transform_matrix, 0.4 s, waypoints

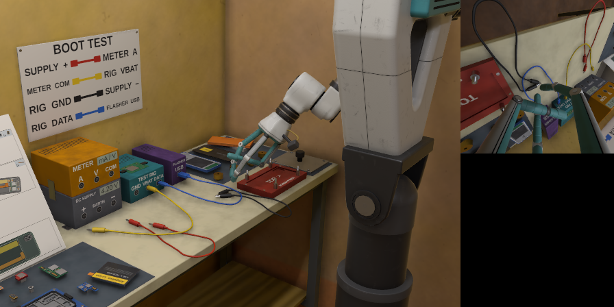R 530 -321 58, 43 42 -80, 57 56 60, 41, tips 0 53 154, 12 6 200, -11 7 200. Base. Camera -296 766 646, 57 -74 -36, -79 -62 1
matrix: -0.701 0.572 0.426 0.530 0.713 0.561 0.420 -0.321 0.001 0.599 -0.801 0.058; gripper: 0.041; thumb: 0.000 0.053 0.154; index: 0.012 0.006 0.200; middle: -0.011 0.007 0.200
base: 0.000 0.000 0.000

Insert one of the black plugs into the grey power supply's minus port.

matrix: -0.715 0.559 0.420 0.532 0.699 0.575 0.425 -0.320 -0.004 0.597 -0.802 0.008; index: 0.012 0.007 0.200; middle: -0.012 0.007 0.200
